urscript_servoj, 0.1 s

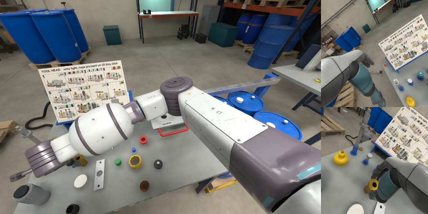R joints 105 -1 -102 103 38 -86 99, 554 305 73, -1 0 -100, 98 20 -1, 37, tips 21 27 153, 34 84 154, 9 84 154. L joints 60 78 -3 109 76 -86 20, 636 544 433, 1 0 -100, -100 -1 -1, 119, tips 21 14 152, 30 -130 154, 6 -130 154. Torso joints 429. Base. Head -14 44. Camera 219 -20 646, 70 -18 -69, -24 -97 0
servoj([1.8251, -0.0214, -1.7863, 1.7913, 0.6570, -1.5007, 1.7283]) # right
rq_move(176) # right
set_thumb([0.021, 0.027, 0.153]) # right
set_index([0.034, 0.084, 0.154]) # right
set_middle([0.009, 0.084, 0.154]) # right
servoj([1.0509, 1.3679, -0.0512, 1.9096, 1.3308, -1.5067, 0.3493]) # left
rq_move(0) # left
set_thumb([0.021, 0.014, 0.152]) # left
set_index([0.030, -0.130, 0.154]) # left
set_middle([0.006, -0.130, 0.154]) # left
set_torso([0.429])
set_base([0.000, 0.000, 0.0000])
set_head([-0.2458, 0.7664])

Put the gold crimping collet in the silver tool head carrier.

servoj([1.8293, -0.0203, -1.7797, 1.7959, 0.6624, -1.5058, 1.7257]) # right
rq_move(208) # right
set_thumb([0.022, 0.044, 0.150]) # right
set_index([0.033, 0.075, 0.152]) # right
set_middle([0.009, 0.075, 0.152]) # right
servoj([1.0498, 1.3686, -0.0502, 1.9102, 1.3312, -1.5064, 0.3497]) # left
set_thumb([0.021, 0.013, 0.152]) # left
set_base([0.000, 0.000, 0.0005])
